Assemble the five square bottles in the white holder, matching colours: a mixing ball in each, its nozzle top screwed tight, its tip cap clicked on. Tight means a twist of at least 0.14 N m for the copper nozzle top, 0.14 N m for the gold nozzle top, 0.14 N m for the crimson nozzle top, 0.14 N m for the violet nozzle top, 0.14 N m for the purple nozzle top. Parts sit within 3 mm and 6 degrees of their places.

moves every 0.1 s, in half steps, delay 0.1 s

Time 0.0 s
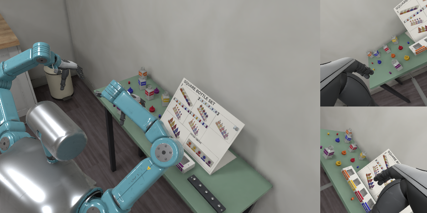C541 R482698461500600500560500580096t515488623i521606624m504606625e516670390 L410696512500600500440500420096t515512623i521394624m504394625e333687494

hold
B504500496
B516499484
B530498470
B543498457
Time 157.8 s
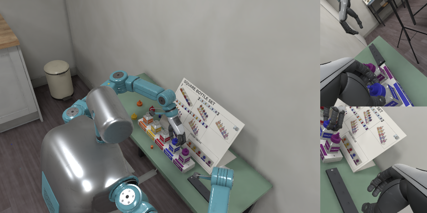C541 R572736402500600499552501585025t515527624i524567625m506566625e540714318 L535748471500600501442499581024t516472624i523433625m505433625e464709532

L499502496500598500500t500471489
L499502496500578502500
L500500498500556502500
L498500498500546502500e530494463
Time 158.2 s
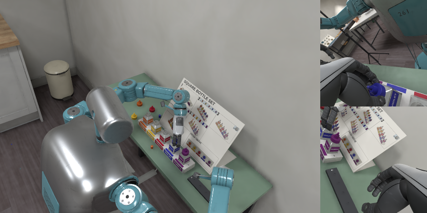C541 R572735402500600499552501585025t515527624i524567625m506566625e540713318 L535748471501600500505500600024t516472624i523433625m505433625e476714522

L498500498500544500500
L500500498502544500500
L500500498502540502500t497471489
L497500496502530502500
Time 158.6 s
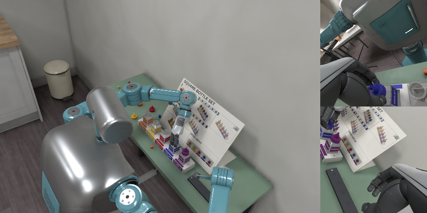C541 R572735402500600499552501585025t515527624i524567625m506566625e540714318 L535748472501600500536500593024t518473624i523433625m505434625e482713514

L498500498502522502500
L498500498502518500500
L498500498500516500500t494471489i499515496
L500500498500516502500e505488483
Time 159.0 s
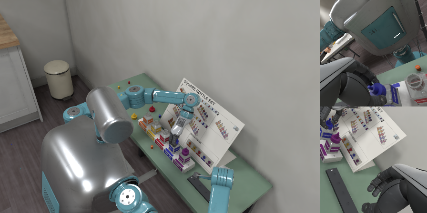C541 R572735402500600499552501585025t515527624i524567625m506566625e540714318 L535748471501600500553500585024t519473624i523433625m505434625e485713509

L500500498502516502500
L497500496502516502500
L500500500500500500500t493471488
hold
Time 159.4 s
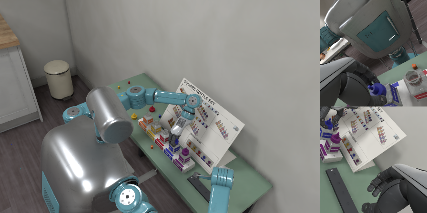C541 R572735402500600499552501585025t515527624i524567625m506566625e540714318 L535748471500600500560500580024t519473624i523433625m505435625e486711506

Lt491471488m501513494
hold
hold
hold
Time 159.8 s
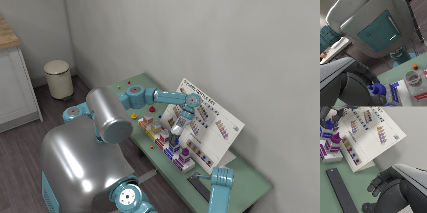C541 R572736402500600499552501585025t515527624i524567625m506566625e540714318 L535748472501600499557500582024t518473624i523433625m505434625e485712508

hold
Lt490471488
hold
hold
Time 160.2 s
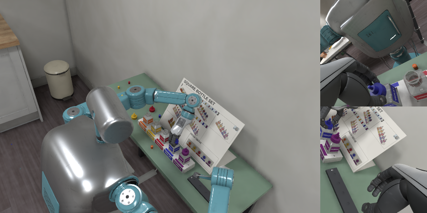C541 R572735402500600499552501585025t515527624i524567625m506566625e540714318 L535748472501600500557500582024t518473624i523433625m505434625e485712508

L500498498t494476492i499512497m500511496
Lt496491498i500505499m500504499e500490498
Lt500501500i500499500m500499500
L500496500t500501500
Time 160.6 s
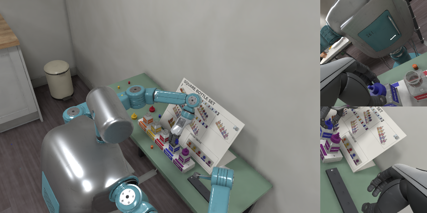C541 R572735402500600499552501585025t515527624i524567625m506566625e540714318 L535748472501600500557500582025t519474624i524432625m505434625e485710508

L500486500t499501500i500498500m500498500
L500474500500498500500t499501500i500498500m500498500
L496454503500490500500t498505500i500495500m500495500
L491440508500480500500t497508500i500493500m501492500
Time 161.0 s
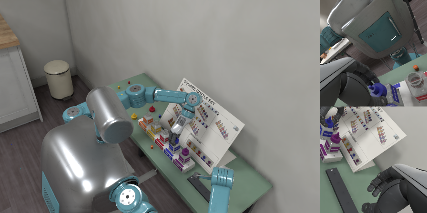C541 R572736402500600499552501585025t515527624i524567625m506566625e540714318 L535745471501600499557500582030t519476624i524430626m505431626e485709507

L477438522500470500500i500495500
L463448536500464500500t498503500i500498500e449476569
L456466552500462500500e434484580
L451484561498462502500e430496578
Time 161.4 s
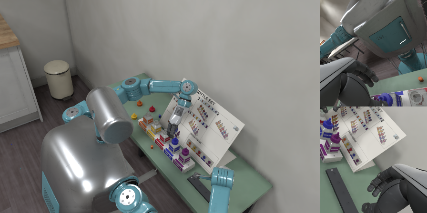C541 R572736402500600499552501585025t515527624i524567625m506566625e540714318 L530733476501600500539499592044t516483624i524424626m506424626e479704516

L452498567498462502500e421506576
L457506570500462500500
L461512573500462500500
L464518575498462502500
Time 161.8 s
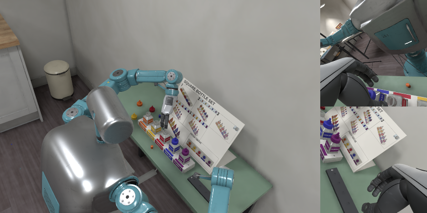C541 R572736402500600499552501585025t515527624i524567625m506566625e540714318 L520732490501600500512499599044t516483624i524424626m506423626e462704532

L468522576498464502500
L472524576500464500500e429514534
L476526577500462500500e430508528
L479528579500462500500
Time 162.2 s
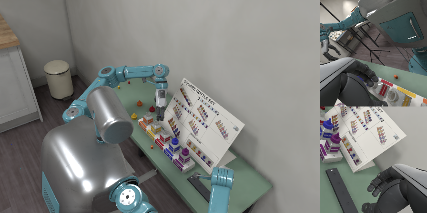C541 R572735402500600500552501585025t515527624i524567625m506566625e540714318 L513736506500600500484500599044t516483624i524424626m506423626e446708542

L480530578500462502500
L484530578500462502500
L486532577500462500500
L488534577502462500500
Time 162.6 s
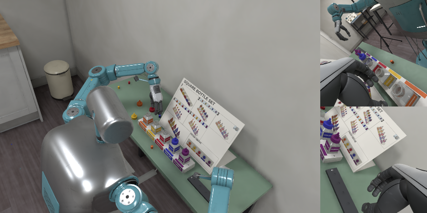C541 R572736402500600499552501585025t515527624i524567625m506566625e540714318 L509742522500600500457500590044t516483624i524424626m506423626e434711546

L490536577502462500500
L492536576500464500500e466508504
L494538574500464500500
L495536570500464500500
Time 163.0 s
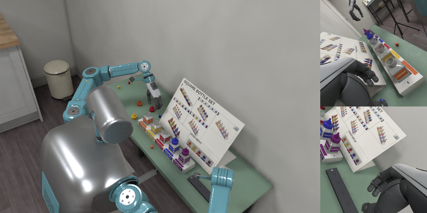C541 R572735402500600499552501585025t515527624i524567625m506566625e540714318 L507750539500600500434500575044t515483624i524424626m506423626e425714547

L497534555500470500500
L499524541502478500500
L499512520
L499504508
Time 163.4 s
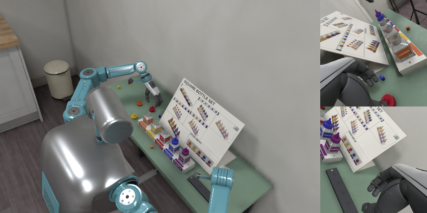C541 R572736402500600499552501585025t515527624i524567625m506566625e540714318 L506757551500600499419500558044t515483624i524424626m506423626e422716547

L500500502500500500500
hold
L502502498t500502500i500499500m500499500
L500516498
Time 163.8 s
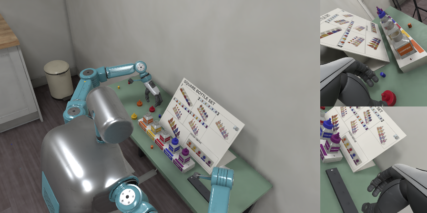C541 R572735402500600499552501585025t515527624i524567625m506566625e540714318 L506757552500600500418500557044t515483624i524424626m506423626e422717547

L500534500500498500500
L500546502i500499500
L500546502
L500538500
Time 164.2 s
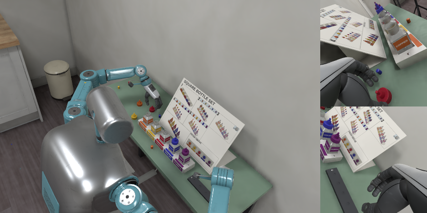C541 R572735402500600499552501585025t515527624i524567625m506566625e540714318 L506765552500600500418500557047t515484624i524423626m506423626e421719547

L500526500
L500514500
hold
hold
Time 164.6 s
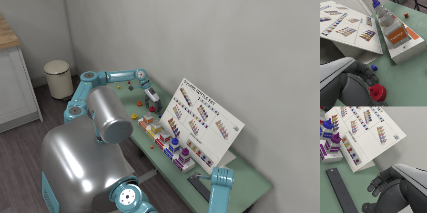C541 R572735402500600499552501585025t515527624i524567625m506566625e540714318 L506770552500600500418500557047t515484624i524422626m506423626e421721547

hold
Lt500494500i500506500m500506500
L500502500t500489500i500512500m500512500
Lt500488500i500513500m500512500
Lt500491500i500506500m500506500
Lt500497499i500502499m500503499
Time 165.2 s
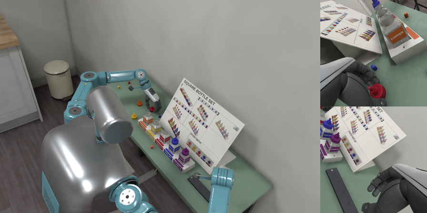C541 R572735402500600499552501585025t515527624i524567625m506566625e540714318 L506770552500600500418500557029t515476625i524433626m506432626e421722547

Lt501486496i499507498m500507497
Lt502476492i498512496m500512494
L500498500t502473491i498513496m499513494
L500486500500498500500t501481494i498509497m499510496e494488499
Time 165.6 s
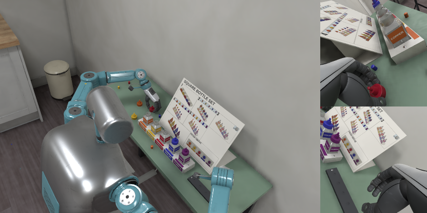C541 R572736402500600499552501585025t515527624i524567625m506566625e540714318 L506770552500600500418500557026t516474624i524434625m506433625e421722547

L500470498500494498500t501483495e492482501
L502454489500484500500
L505444479500474500500
L510440462500468500500t501481494
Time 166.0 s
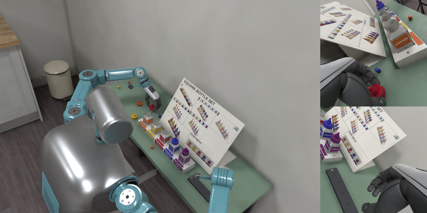C541 R572736402500600499552501585025t515527624i524567625m506566625e540714318 L507763551500600500413500549025t516475624i523434625m505434625e418717547

L514442447500464500500t501478493i499511497m500511496
L516448437500464500500t502475492i499512497m500512495
L517456430500464500500t502474491i498513496m500513494
L518462426498464500500e512472498
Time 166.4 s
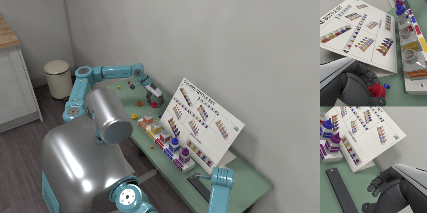C541 R572735402500600499552501585025t515527624i524567625m506566625e540714318 L509752541500600500404500529025t516474624i524435625m505433625e416713547

L520466424498462500500i498512496m500513495e522464496
L521468421500462500500
L521470421500462498500
L521476419498462498500
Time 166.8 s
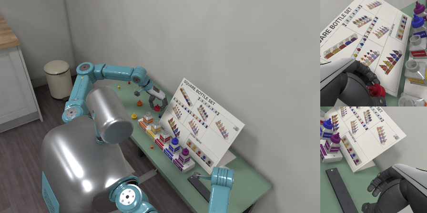C541 R572735402500600499552501585025t515527624i524567625m506566625e540714318 L513744525500600501400500502025t516474624i524435625m505433625e420706546

L521478419498464500500
L521480419500464500500
L521484419500462500500
L519490420500462500500e583454462
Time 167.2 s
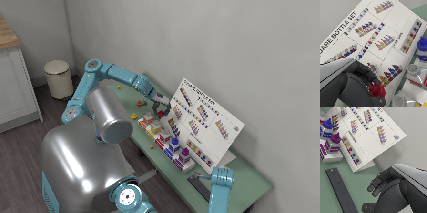C541 R572736402500600499552501585025t515527624i524567625m506566625e540714318 L518739508500600500403500475025t516474624i524435625m505433625e434699543

L520496422500464500500
L517508432500466500500
L514518447498470500500
L509524468498480500500
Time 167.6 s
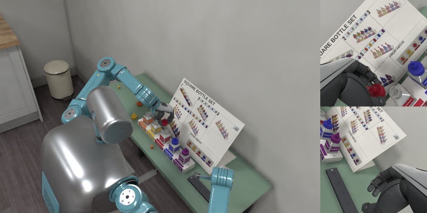C541 R572736402500600499552501585025t515527624i524567625m506566625e540714318 L522739490500600501415500448025t516474624i524435625m505433625e455690533

L504526487500490500500t501475492
L500516498t501478493i498511497m500512496
L498506500t500483496i499508498m501509497
Lt500484496
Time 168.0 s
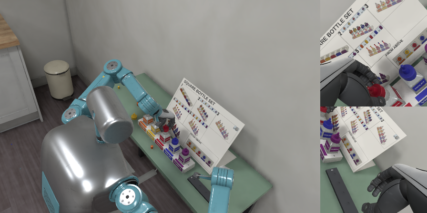C541 R572736402500600499552501585025t515527624i524567625m506566625e540714318 L523743487500600500419500442025t515474624i524435625m505433625e458691531

hold
Li498507498
L504502499
L506504497
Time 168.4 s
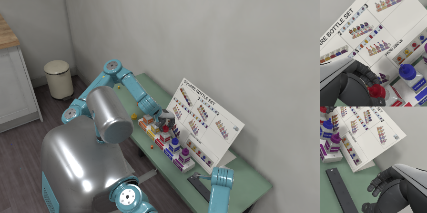C541 R572735402500600499552501585025t515527624i524567625m506566625e540714318 L523743487500600500419500442026t514475624i524435625m507433625e458692531

L504506497t503482495
L502508498
L500510500
L500510500
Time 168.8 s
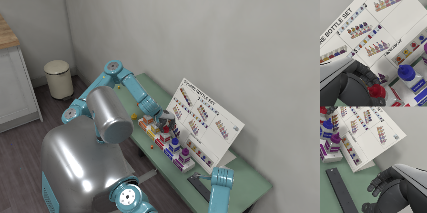C541 R572735402500600499552501585025t515527624i524567625m506566625e540714318 L524744487500600500419500442026t515475624i524434625m507433625e459692531

L500510500
L500510500
L500506500
hold
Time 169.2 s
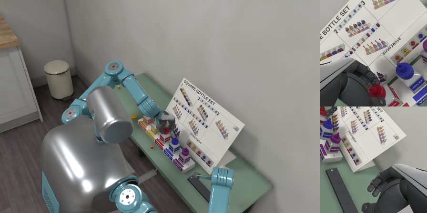C541 R572735402500600499552501585025t515527624i524567625m506566625e540714318 L524747487500600500419500442026t515475624i524434625m507433625e459693531

hold
L500500500500522500500t502480494i499509497m499510496
L500502500500548500500e464510526
L498502500498574500500t502480494
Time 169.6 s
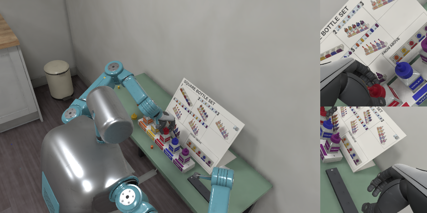C541 R573736402500600499552501585025t515527624i524567625m506566625e540714318 L524747487500600500415500447026t515475624i524434625m507433625e458694532

L498502498498592500500t502478493i498510497m500511496
L498502500500600500500t502475491i498512496m500513495
L498502500500600500500t503471489i498514496m500515494
L498502500498598500500
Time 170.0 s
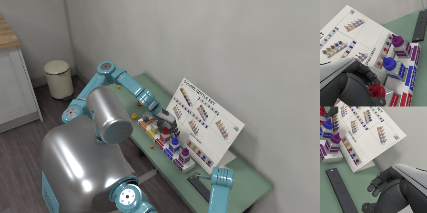C541 R572735402500600499552501585025t515527624i524567625m506566625e540714318 L523747487500600501400500507025t516474624i524435625m506433625e447700540

L500500500498596500500e501532506
L500502500500598500500t502472490
L500502500500602498500t501474491i498513496m499514495
L498502500500604500500t501475492
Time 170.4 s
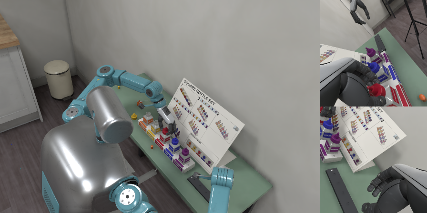C541 R572735402500600499552501585025t515527624i524567625m506566625e540713318 L523747487500600500429499570024t517473624i524435625m506433625e447708541

L498502502500604500500t500477492i498511496m500513495
L500502500500606500500t500479493i498511497m500512495e580510454
L500502500500606500500i498510497m500511496
L500500500502606500500t500478493m500512495
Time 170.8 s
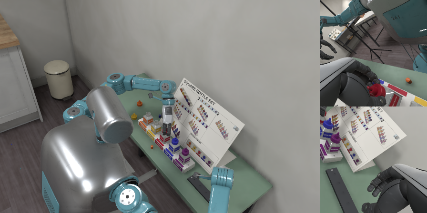C541 R572736402500600499552501585025t515527624i524567625m506566625e540714318 L523747487500600499497501600025t517474624i524435625m506433625e461714535

L500500500502604500500t500477492i498511496e574480431
L500502500502594502500e558454434
L500500500504580501500t500475492i498512497m499513495e541448443
L500500502504552499500t501473490i498512496m499514494
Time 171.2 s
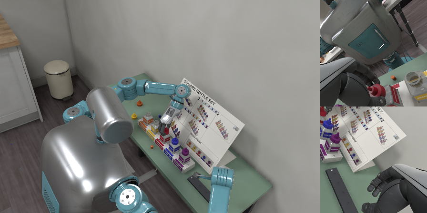C541 R572735402500600499552501585025t515527624i524567625m506566625e540714318 L523747487500600498565501576025t516474624i524435625m506434625e475710521

Li498513496
Lt501474491
Lt500481495i498508498m500510496
Lt500484496i498507498m500509497
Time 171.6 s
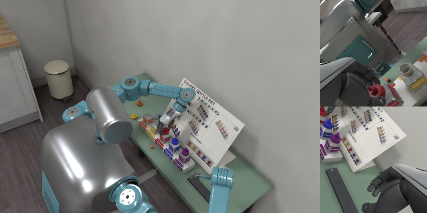C541 R572735402500600499552501585025t515527624i524567625m506566625e540714318 L523747488500600499581500559024t516474623i525435625m506434625e479706517

Lt500492498i499503499m500504498
Lt500499500i501500500m500499500
L500500500500494500500t500500499i501499500e496492503
L500500500500486500500t500501500i500499500m500499500
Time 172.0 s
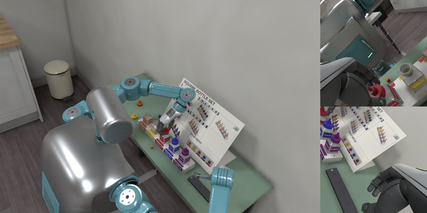C541 R572735402500600499552501585025t515527624i524567625m506566625e540714318 L523747488500600500581500559027t516475624i525434625m506433625e479706517

L500500500500456500500t500501500i500498500m500498500
L500500500500420500500t500503500i500496500m500496500
L498500502500398500500t500506500i500492500m500493500e429496571
L498500502500392500500i499493500
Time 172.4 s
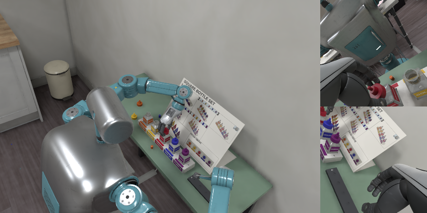C541 R573736402500600499552501585025t515527624i524567625m506566625e540714318 L523747487500600500558500582032t516477624i525431625m506430625e473706523

L500500500500390500500m501496500e411486563
L500500500498390498500
L500498500498390498500e411466541
L500500500498390498500
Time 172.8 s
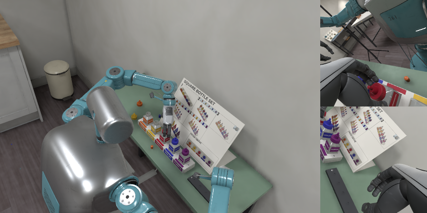C541 R572735402500600500552501585025t515527624i524567625m506566625e540714318 L523748488500600501472499596043t516483624i524424625m506424625e452701538

L500498500498398498500e438432504
L500498498498410498500
L498498500500418498500e473416472
L500500500500422500500
